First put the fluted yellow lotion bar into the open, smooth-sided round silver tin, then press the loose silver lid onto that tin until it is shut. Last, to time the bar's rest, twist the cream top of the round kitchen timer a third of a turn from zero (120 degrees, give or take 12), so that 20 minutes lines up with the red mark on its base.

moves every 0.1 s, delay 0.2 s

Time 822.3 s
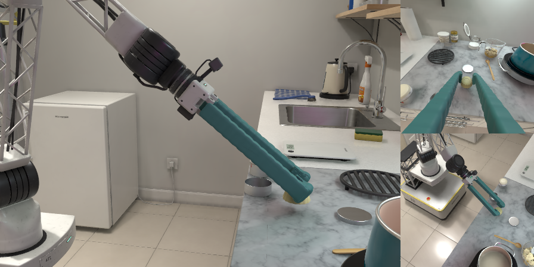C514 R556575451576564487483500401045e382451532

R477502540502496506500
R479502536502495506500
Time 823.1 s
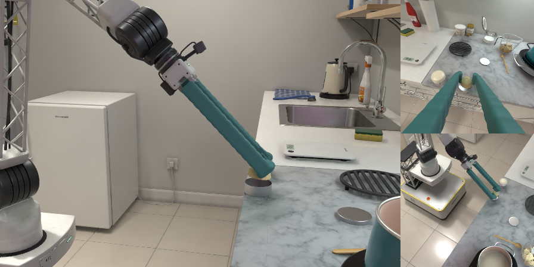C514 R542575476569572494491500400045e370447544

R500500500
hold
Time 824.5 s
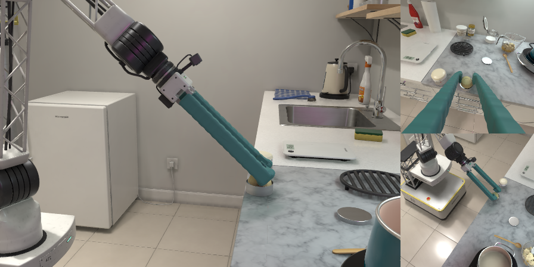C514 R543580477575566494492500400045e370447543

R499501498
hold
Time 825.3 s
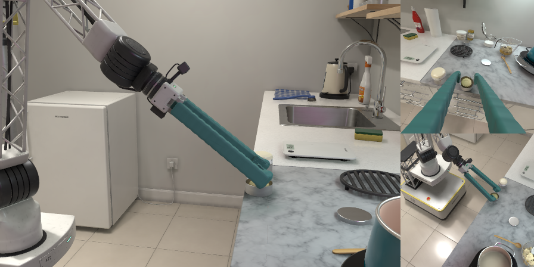C514 R543581476578562494492500400060e369447543

R530488477500500499500
R538496472500500497500
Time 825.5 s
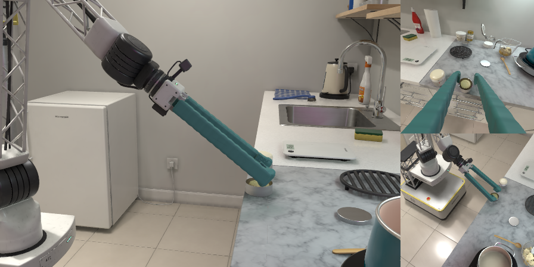C514 R546577473578562494492500400060e371447541

R542502469
R542503468499499496500
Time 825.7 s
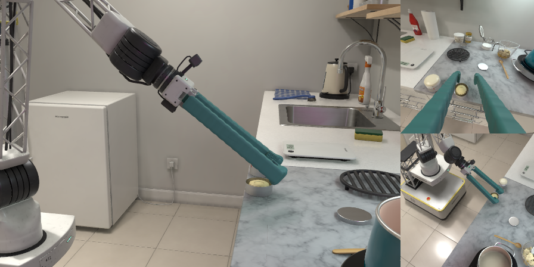C514 R554577468578562494492500400065e378449537

R543505468499499496500
R542505468499500495500
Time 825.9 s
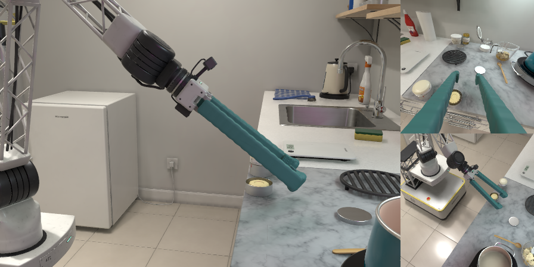C514 R563578461579561495493500400082e386452530

R539504470
R534503473499500496500
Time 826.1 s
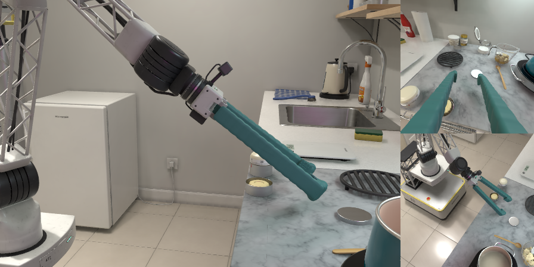C514 R571579454580559495494500400094e394455524

R529502479500500496500
R523502483
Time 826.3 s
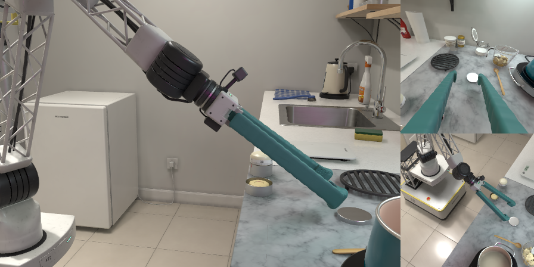C514 R580580447581558496494500400094e400458519

R516501489499501497500
R510500493
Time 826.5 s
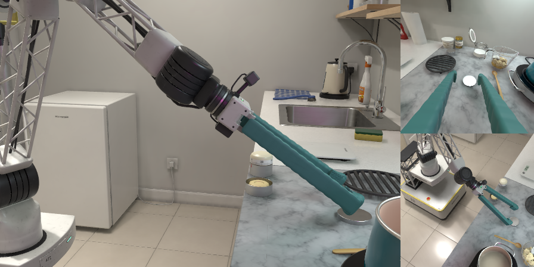C514 R584581444582557496494501400094e405461515

R505499497
hold
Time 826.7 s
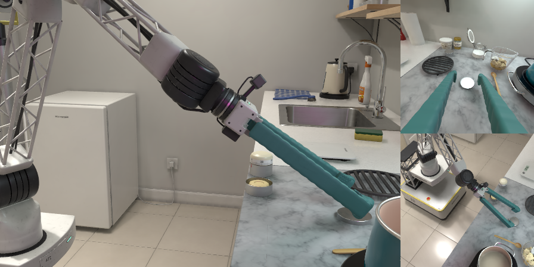C514 R586581443583556495494500400094e406462514

hold
hold
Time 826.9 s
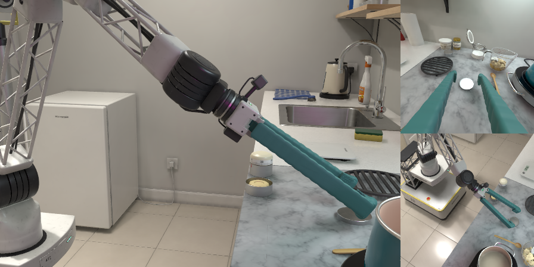C514 R587581442583556495494500400094e407462514

R505509500500500500492
R509517500
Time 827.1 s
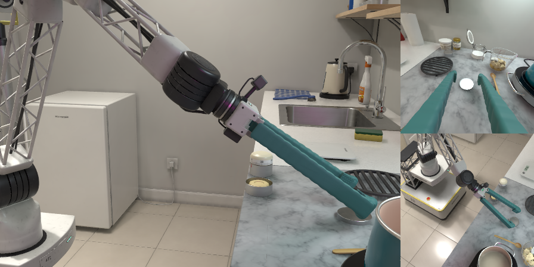C514 R587581442583556495494500400094e407462514

R509519499
R504512499
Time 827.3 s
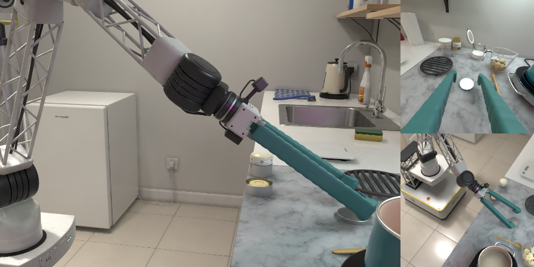C514 R589586442583556495494500400093e409463513

R501507500
R501503500
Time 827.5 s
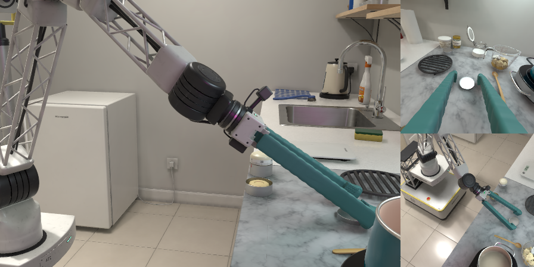C514 R590588442583556495494500400086e411464512

hold
R500501500500500500470
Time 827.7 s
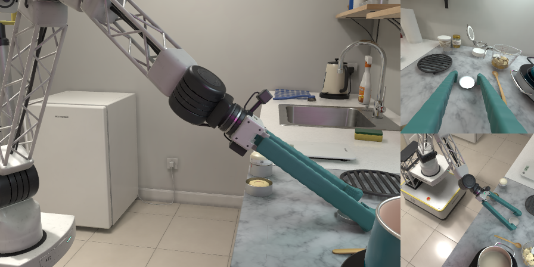C514 R590588442583556495494500400086e411465512

hold
hold
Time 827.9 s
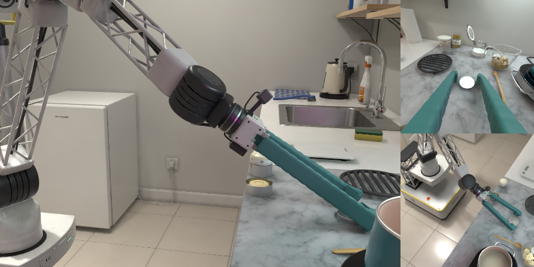C514 R590588442583556495494500400080e411465512

hold
hold
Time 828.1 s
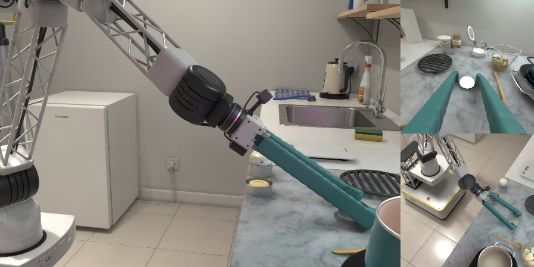C514 R590588442583556495494500400068e411465512

hold
hold
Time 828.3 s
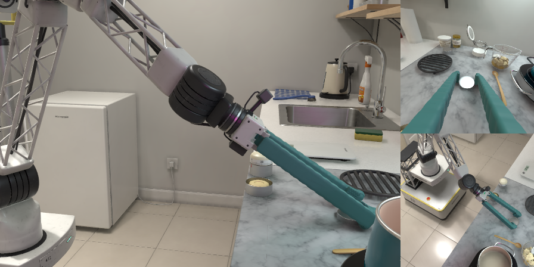C514 R590588442583556495494500400067e411465512

hold
R496487504
R490473509
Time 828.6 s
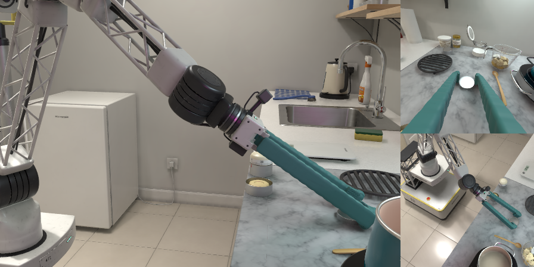C514 R590588442583556495494500400067e411465512

R476467518500500501500
R466475526500499504500
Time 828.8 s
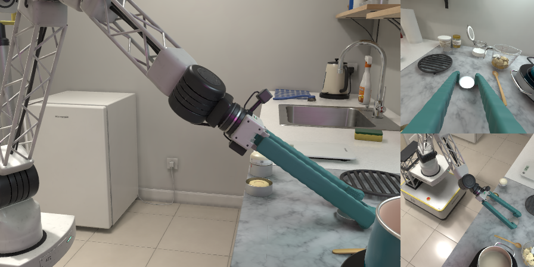C514 R589585443583555495494500400067e408462514

R458486532500498505500
R456497534501498506500
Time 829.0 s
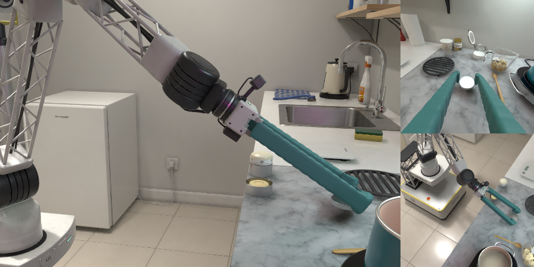C514 R581577449583556495494500400067e400458520

R455502535501497506500
R455503535501497506500
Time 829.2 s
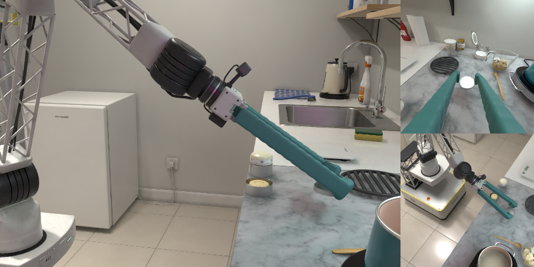C514 R574576455581558495494499400067e392454526

R457503533501497506500
R461503530501498506500
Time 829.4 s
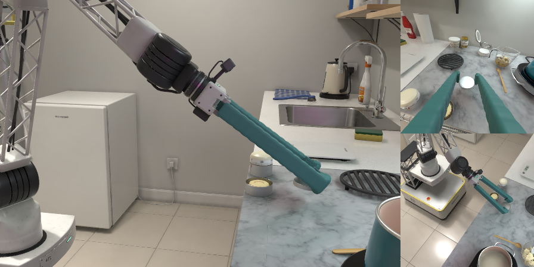C514 R564576462580560496496499400067e385451531

R468502525501498505500
R475502521501498505500
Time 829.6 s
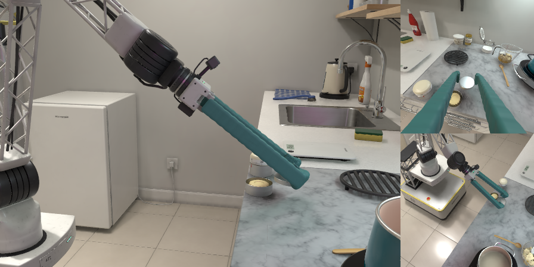C514 R555577468578563497497499400067e378449536

R483501514
R489501509
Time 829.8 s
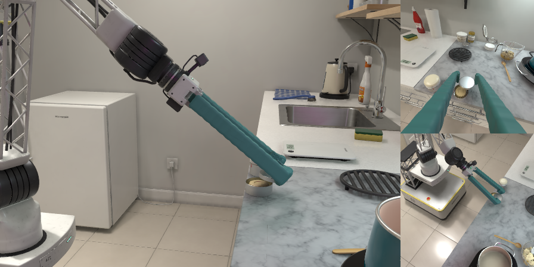C514 R549577473576564498497499400067e373448539

R495501504
R498500502501499501500
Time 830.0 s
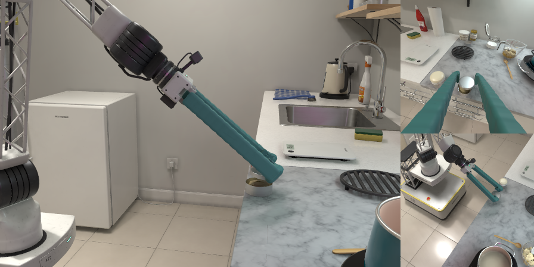C514 R546577476575566498498500400067e372447541

hold
hold
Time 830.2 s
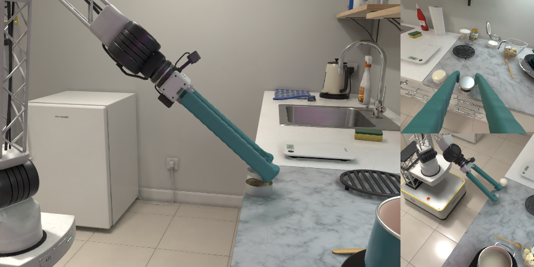C514 R545577477575567499499500400067e371447541

R501505499503501499500
R501509499505502498500
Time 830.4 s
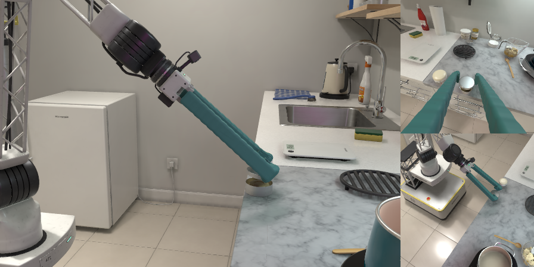C514 R545577477574567500499501400067e372447541

R501511499
R500508500
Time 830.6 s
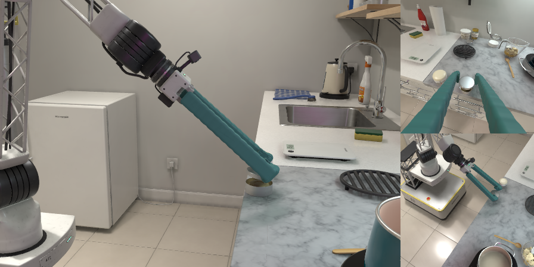C514 R545579477575566501498503400067e373448539

R499505500
R497502500
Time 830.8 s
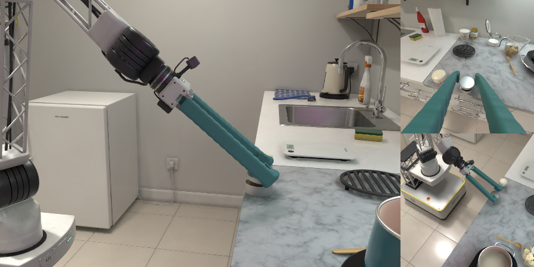C514 R545581477576565502498505400067e374448538

R497501500
R497501500501500500500
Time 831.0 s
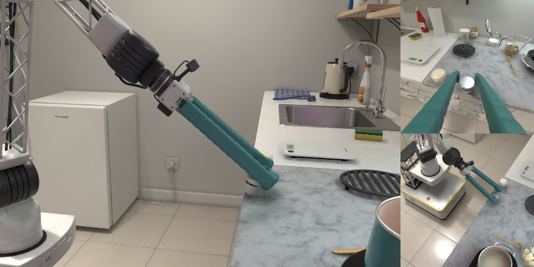C514 R545581477576565501498505400067e374448539

R498501501501500496500
R498500501500500493500
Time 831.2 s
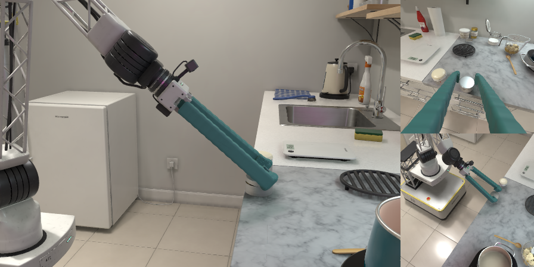C514 R544582477576566501498505400067e373448539

R498501501500500491500
R498502500500500491500
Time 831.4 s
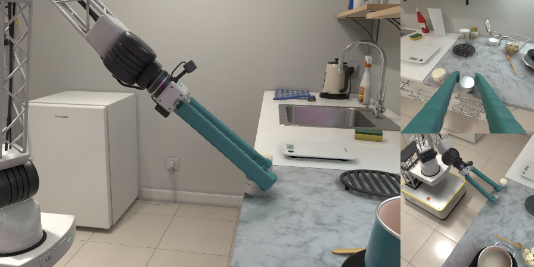C514 R544582477578563502498506400067e373448538

R499505498500500494500
R499508498
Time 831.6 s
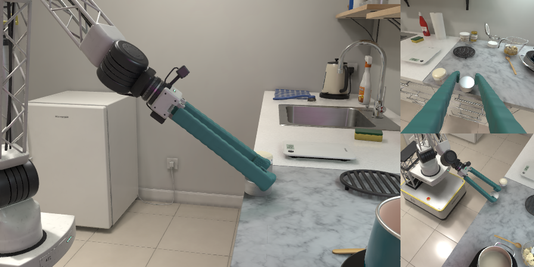C514 R543582477583556502498506400067e373448538

R500511499
R500515500
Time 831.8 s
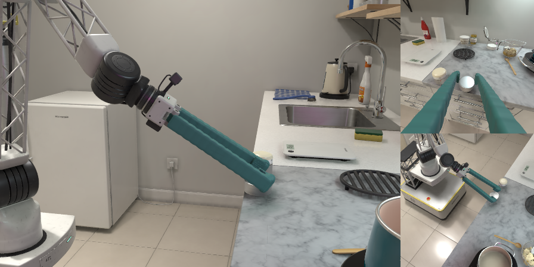C514 R543583476584554502498506400067e373448537

R500514500
hold
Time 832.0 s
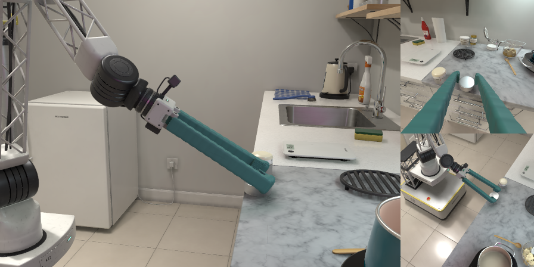C514 R543584477584554502498506400067e374448536

R500511500
hold
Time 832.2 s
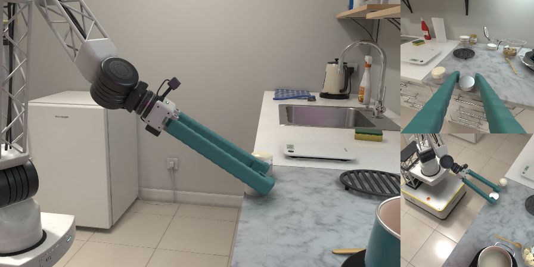C514 R543585477584554503498507400068e375448536

R500509500
R500505500
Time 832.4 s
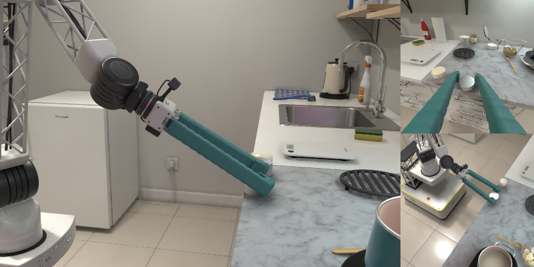C514 R543585477584554502498507400068e375448536

R500500500
R500496500
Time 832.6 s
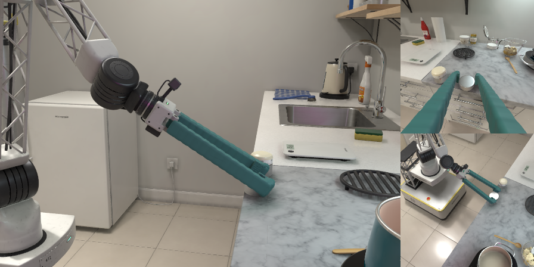C514 R543585477584555502498507400068e374448536

R500493500
R500493500
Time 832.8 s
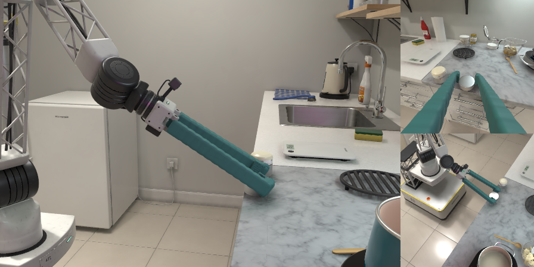C514 R543585476584555502498507400068e374448536

hold
hold
